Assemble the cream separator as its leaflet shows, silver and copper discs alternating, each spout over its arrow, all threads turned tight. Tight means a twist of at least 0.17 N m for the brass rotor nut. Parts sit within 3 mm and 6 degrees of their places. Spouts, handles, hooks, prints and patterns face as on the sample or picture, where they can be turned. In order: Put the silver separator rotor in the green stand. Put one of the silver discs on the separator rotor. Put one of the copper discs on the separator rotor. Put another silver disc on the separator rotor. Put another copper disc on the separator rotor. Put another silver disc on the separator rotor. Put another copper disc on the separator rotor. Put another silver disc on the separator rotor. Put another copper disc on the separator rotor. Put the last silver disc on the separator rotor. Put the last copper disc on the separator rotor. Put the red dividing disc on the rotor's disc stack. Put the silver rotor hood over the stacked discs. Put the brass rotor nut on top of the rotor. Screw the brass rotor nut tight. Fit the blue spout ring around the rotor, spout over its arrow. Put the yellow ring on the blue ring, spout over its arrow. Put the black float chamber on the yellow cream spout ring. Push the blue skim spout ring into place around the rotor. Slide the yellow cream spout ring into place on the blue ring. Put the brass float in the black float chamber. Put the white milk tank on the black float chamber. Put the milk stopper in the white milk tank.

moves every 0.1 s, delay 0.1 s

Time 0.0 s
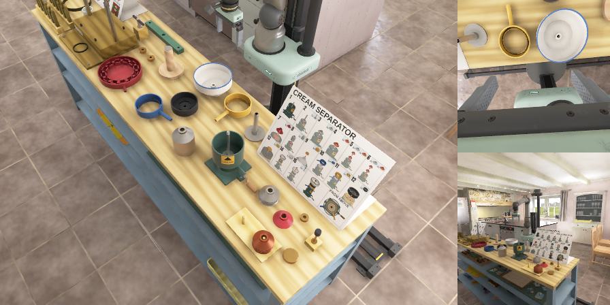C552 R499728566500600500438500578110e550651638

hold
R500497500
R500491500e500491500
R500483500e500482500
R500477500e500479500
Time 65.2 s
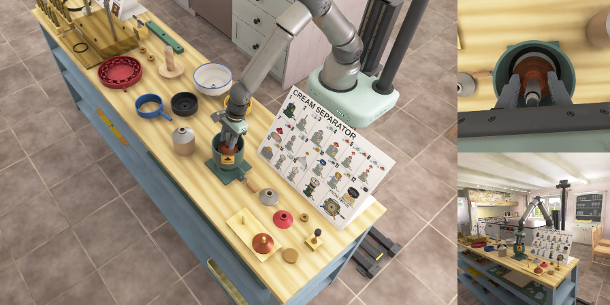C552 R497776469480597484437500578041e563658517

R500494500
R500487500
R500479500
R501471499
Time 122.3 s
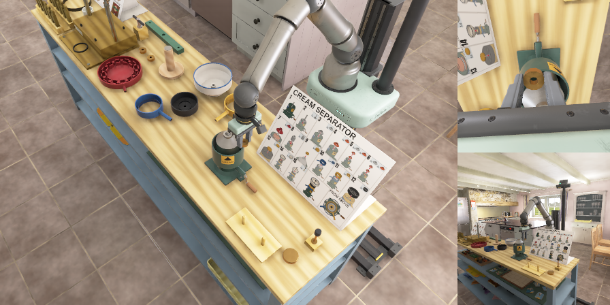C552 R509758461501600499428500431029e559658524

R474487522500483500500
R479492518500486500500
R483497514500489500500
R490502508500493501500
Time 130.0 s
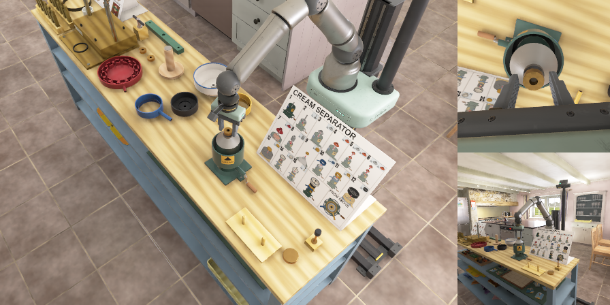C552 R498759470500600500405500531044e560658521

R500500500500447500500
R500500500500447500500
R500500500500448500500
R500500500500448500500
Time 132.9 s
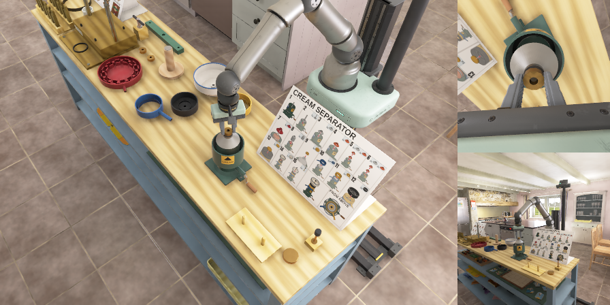C552 R498759471500600500400500498030e558658523

R500500499500553500500
R500500499500553500500
R500500499500553500500
R499500499500553500500
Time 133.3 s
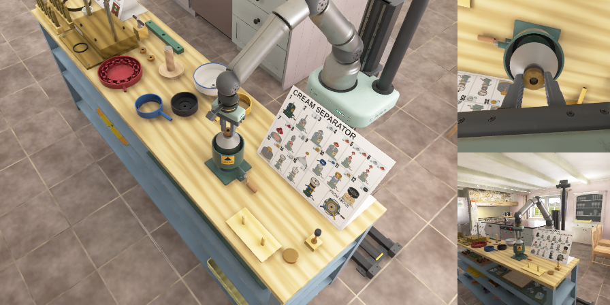C552 R498759471500600500431500572030e562658518

R499500500500553500500
R499500500500553500500
R499500500500553500500
R499500500500553500500
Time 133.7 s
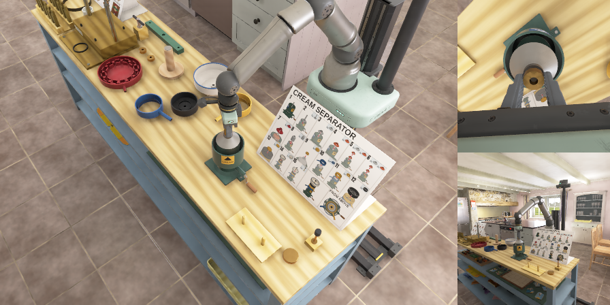C552 R498759471500600500506500600030e566658513

R499500500501553501500
R499500500501553501500
R500500500500553500500
R500500500500552500500
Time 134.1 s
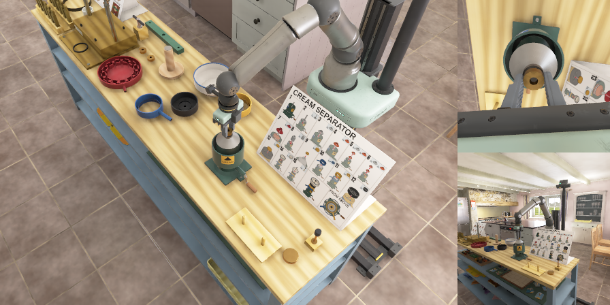C552 R498759470500600500577500564030e570659507

R500500500500552500500
R500500500500553500500
R500500500501553500500
R500500500501553500500
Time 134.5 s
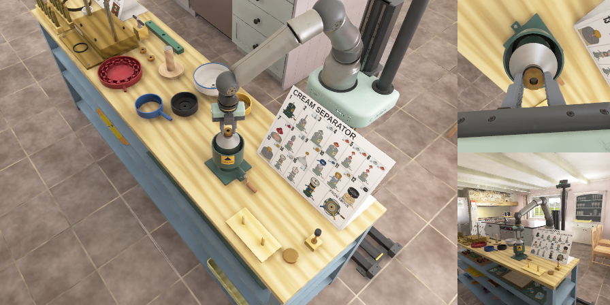C552 R498759470500600500600500498030e572661503

R500500500500553500500
R500499500500541500500
R500499500500519500500
hold
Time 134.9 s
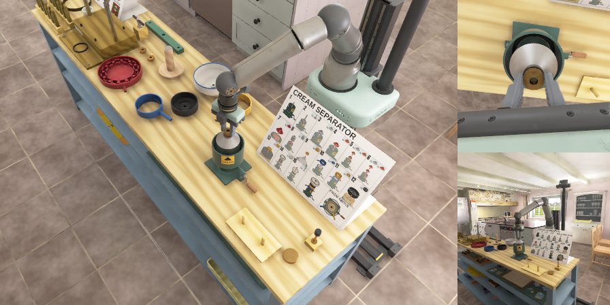C552 R498759471500600500576500435030e576663497

hold
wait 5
R501499499500500500515
hold
R500499500
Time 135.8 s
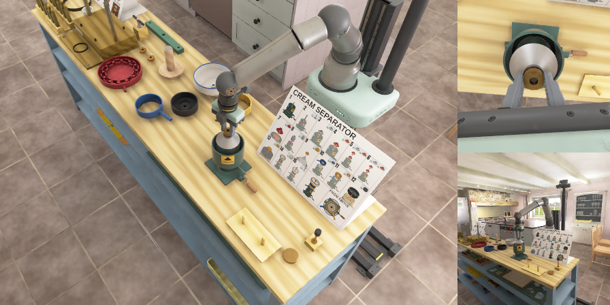C552 R498759470500600500576500435045e576663497

hold
R500500501500488500500
R501500500500466500500
R500500500500451500500
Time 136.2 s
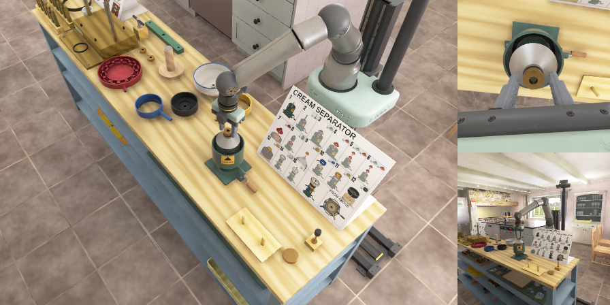C552 R498759470500600500585500448045e575662499

R500501500500447500500
R500500500500447500500
R500500500500447500500
R500500500500447500500
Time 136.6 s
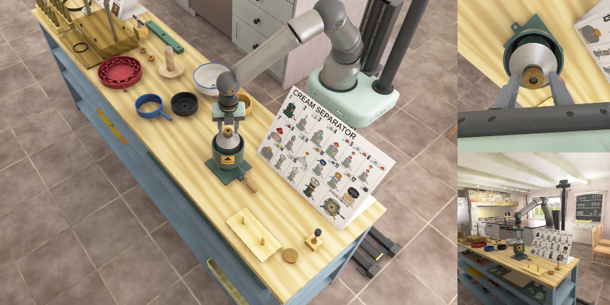C552 R498759470500600500597500526045e571660505

R500500500500447500500
R500500500500447499500
R500500500500447499500
R500500500500447500500
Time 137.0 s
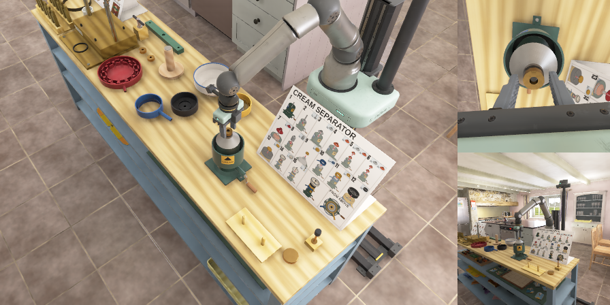C552 R498759470500600500546500589045e567659511

R500500500500447500500
R500500500500447500500
R500500500500447500500
R500500500500447500500
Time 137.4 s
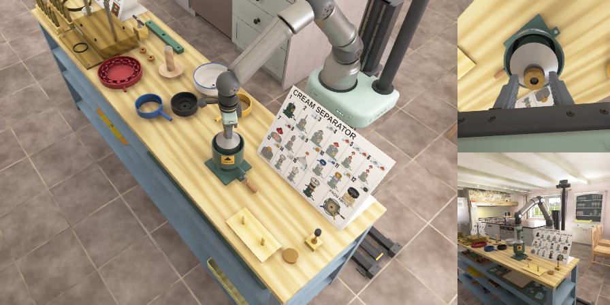C552 R498759470500600500467500594045e564658516

R500500500500447500500
R500500500500448500500
R500500500500448499500
R500500500500447499500
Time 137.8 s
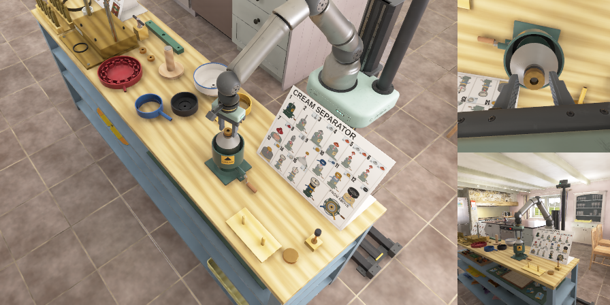C552 R498759470500600500408500540045e560658521

R500500500500447500500
R501500500500447500500
R500501500500447500500
R500500500500447500500
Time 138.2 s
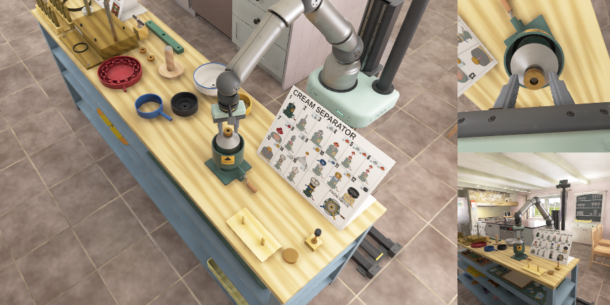C552 R498759470500600500408500460045e556659526

R500500500500447500500
R500500500500447499500
R500500500500447499500
R500500500499447500500
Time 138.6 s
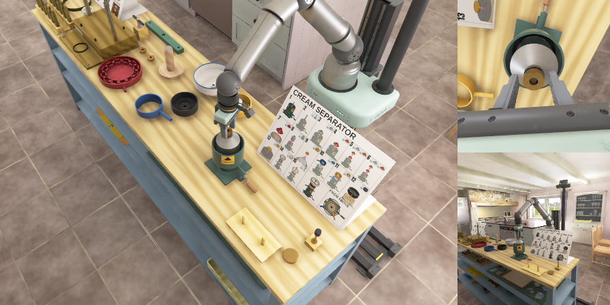C552 R498759470500600500467501406045e552661531

R500500500499447500500
R500500500500459500500
R500500500500481500500
hold
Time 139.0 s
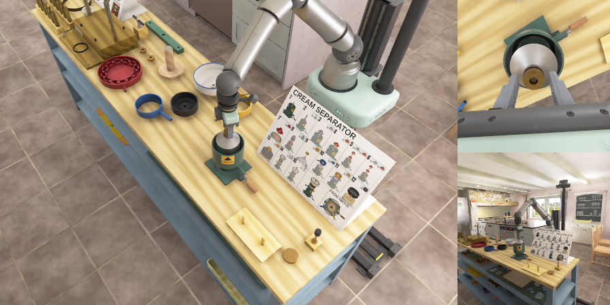C552 R498759470500600500533500406045e549663535

hold
hold
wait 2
R500501500
hold
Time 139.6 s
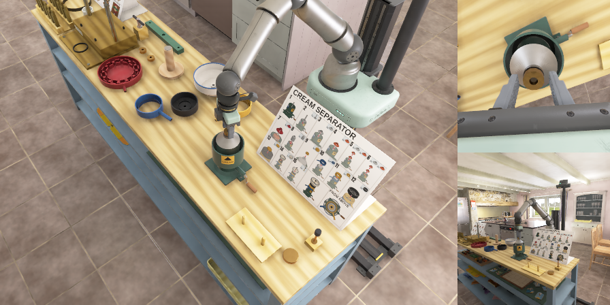C552 R498759470500600500534500406045e549663535

R500501500
hold
hold
R500500500500500500460
R500500500500500500460
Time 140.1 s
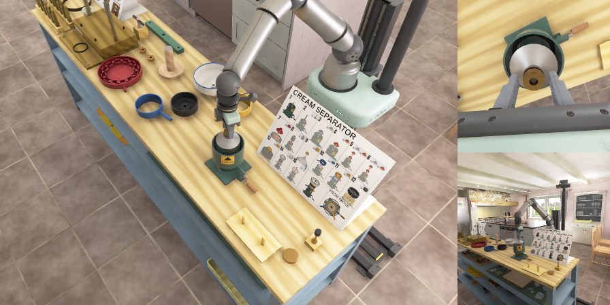C552 R498759470500600500534500406031e548663535

R500500500500500500469
hold
R500500500500504500500
R500500500500523500500
R500500500500543500500
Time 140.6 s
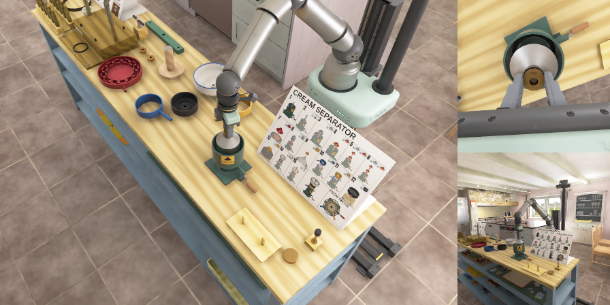C552 R498759470500600500532500405031e549663535

R500500500500551500500
R500500500500553500500
R500500500500553500500
R500500500501553500500
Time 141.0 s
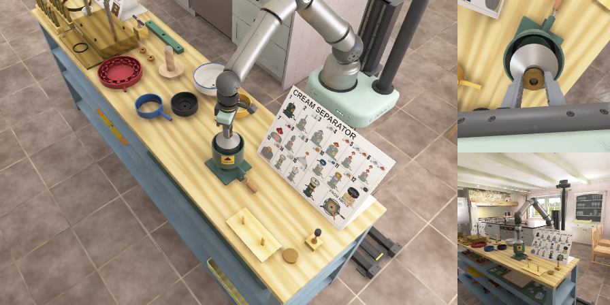C552 R498759470500600500451500413031e554660529

R500500500501553500500
R500500500500553500500
R500500500501553500500
R500500500501553500500
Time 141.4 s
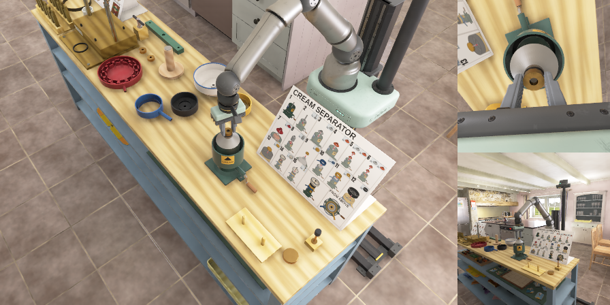C552 R498759470500600499403500477031e558659524

R500500500500553500500
R500500500500553500500
R500500500500553500500
R500500500500553500500
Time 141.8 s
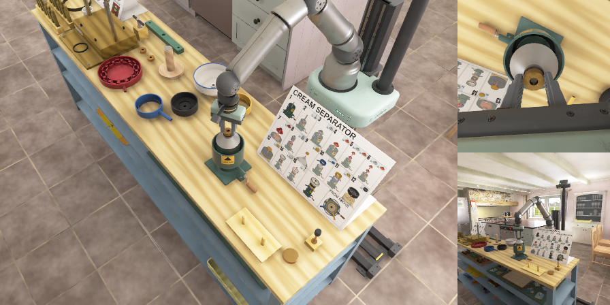C552 R498759470500600500417500555031e562658518

R500500500500553500500
R500500500500553500500
R500500500500553500500
R500500500500553500500
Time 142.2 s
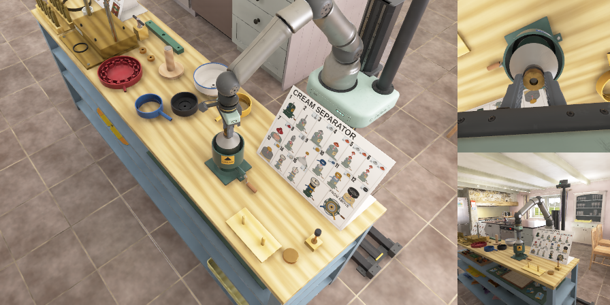C552 R498759470500600500484500599031e566658513

R500500500500553500500
R500500500500553500500
R500500500500553500500
R500500500500553500500
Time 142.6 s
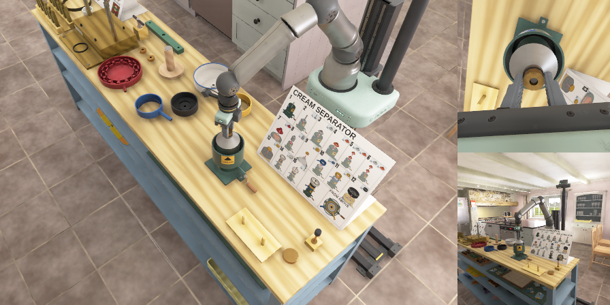C552 R498759471500600500561500579031e569659508

R500499500500553500500
R500499500500553500500
R500499500500553500500
R500499500500553500500
